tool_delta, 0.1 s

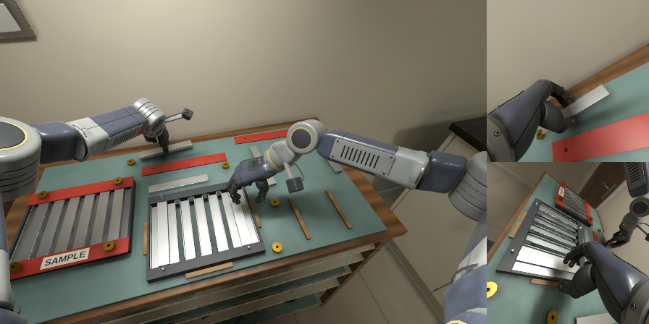R 12 521 363, -2 100 -2, -100 -2 5, 37, tips 15 21 124, 24 73 125, 6 73 125, -10 40 66, -21 40 59. L -267 552 595, 0 100 -1, 38 0 -93, 21, tips 15 -27 125, 24 -64 126, 6 -64 126, -10 -41 57, -21 -40 52. Base. Camera 1456, 0 72 69, 100 0 0

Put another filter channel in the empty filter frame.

R476472498500498534501t500500500i500500500m500500500r500500500l500500500 L499517475500500510485t501487497i499506499m499506498r499499499l500499499 B500500500
